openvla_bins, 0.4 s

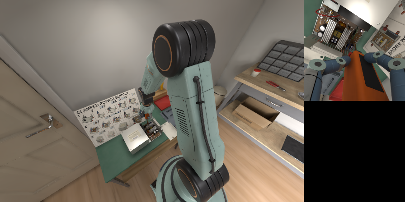R -33 108 748, -2 63 78, -57 -65 51, 33, tips 0 -15 144, 24 15 145, -27 14 145. Base. Camera 769, 0 -68 -73

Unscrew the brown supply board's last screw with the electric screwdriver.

128 133 132 128 128 128 33 128 128 128 128 128 128 128 128 128 128 128 128
